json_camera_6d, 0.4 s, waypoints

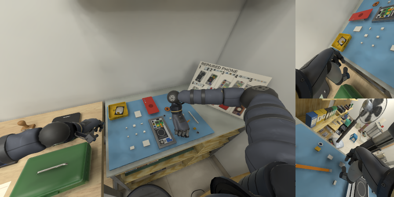R 192 201 585, 1 76 65, 34 60 -72, 9, tips 17 30 107, 17 64 108, 7 43 74, -10 40 66, -21 39 59. L -258 187 519, 0 73 68, -20 67 -72, 6, tips 18 -32 106, 18 -61 108, 7 -43 74, -10 -40 66, -21 -39 59. Base. Camera 1459, 0 -73 -68
{"right": {"position": [0.192, 0.201, 0.585], "rotation": [0.941, -0.228, 0.252, 0.339, 0.604, -0.721], "gripper": 0.009, "thumb": [0.017, 0.030, 0.107], "index": [0.017, 0.064, 0.108], "middle": [0.007, 0.043, 0.074], "ring": [-0.010, 0.040, 0.066], "little": [-0.021, 0.039, 0.059]}, "left": {"position": [-0.258, 0.187, 0.519], "rotation": [0.979, 0.137, -0.148, -0.202, 0.666, -0.718], "gripper": 0.006, "thumb": [0.018, -0.032, 0.106], "index": [0.018, -0.061, 0.108], "middle": [0.007, -0.043, 0.074], "ring": [-0.010, -0.040, 0.066], "little": [-0.021, -0.039, 0.059]}, "base": [0.000, 0.000, 0.000]}

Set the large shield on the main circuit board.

{"right": {"position": [0.192, 0.214, 0.594], "rotation": [0.938, -0.235, 0.256, 0.347, 0.602, -0.719], "gripper": 0.009, "thumb": [0.017, 0.029, 0.107], "index": [0.017, 0.064, 0.108], "middle": [0.006, 0.043, 0.075], "ring": [-0.010, 0.041, 0.066], "little": [-0.021, 0.040, 0.059]}, "left": {"position": [-0.258, 0.186, 0.520], "rotation": [0.976, 0.145, -0.161, -0.216, 0.662, -0.718], "gripper": 0.006, "thumb": [0.018, -0.032, 0.106], "index": [0.018, -0.061, 0.108], "middle": [0.007, -0.044, 0.073], "ring": [-0.010, -0.040, 0.065], "little": [-0.021, -0.039, 0.060]}, "base": [0.000, 0.000, 0.000]}
